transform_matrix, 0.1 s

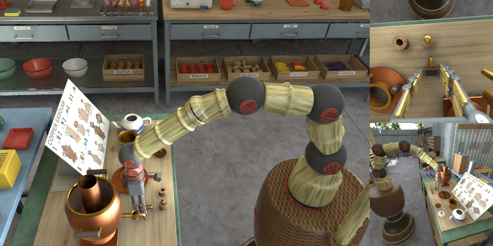R 654 62 34, -6 0 -100, -14 99 0, 49. Camera 458 771 1072, 4 -76 -65, -100 -8 3
matrix: -0.988 -0.140 -0.059 0.654 -0.140 0.990 -0.005 0.062 0.059 0.003 -0.998 0.034; gripper: 0.049

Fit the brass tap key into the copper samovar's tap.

matrix: -0.989 -0.140 -0.058 0.654 -0.140 0.990 -0.004 0.062 0.058 0.005 -0.998 0.034; gripper: 0.010
